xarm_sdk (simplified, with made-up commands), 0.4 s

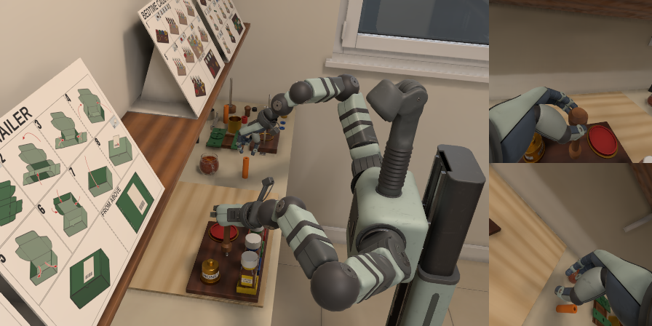R 462 -264 181, 0 0 -100, 99 -12 0, 14, tips 13 21 104, 13 58 105, 5 37 62, -8 34 55. L 469 79 180, 15 -76 -63, -98 -19 1, 27, tips 12 -18 104, 20 -58 105, 5 -57 105, -8 -36 47. Base. Camera 321 1165 977, 9 -86 -51, -99 -14 6
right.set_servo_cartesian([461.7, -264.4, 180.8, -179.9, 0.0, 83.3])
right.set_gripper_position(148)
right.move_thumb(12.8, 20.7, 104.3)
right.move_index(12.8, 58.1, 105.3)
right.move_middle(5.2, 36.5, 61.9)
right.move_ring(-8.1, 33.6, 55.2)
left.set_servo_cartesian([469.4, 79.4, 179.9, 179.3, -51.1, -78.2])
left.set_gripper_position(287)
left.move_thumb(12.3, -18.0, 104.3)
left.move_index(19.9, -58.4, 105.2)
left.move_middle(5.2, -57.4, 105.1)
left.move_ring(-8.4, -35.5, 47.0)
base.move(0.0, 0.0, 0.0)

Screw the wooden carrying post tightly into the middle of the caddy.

right.set_servo_cartesian([461.7, -264.5, 180.7, -179.9, 0.0, 83.3])
right.move_thumb(12.7, 20.9, 104.3)
right.move_index(12.8, 57.4, 105.3)
right.move_middle(5.2, 35.9, 61.5)
right.move_ring(-8.1, 33.6, 55.3)
left.set_servo_cartesian([467.9, 77.2, 173.5, 179.3, -49.6, -78.2])
left.set_gripper_position(130)
left.move_thumb(14.3, -40.3, 98.4)
left.move_index(18.9, -47.5, 101.9)
left.move_middle(4.5, -46.6, 100.8)
left.move_ring(-8.4, -35.6, 46.9)
base.move(0.1, -0.1, 0.0)
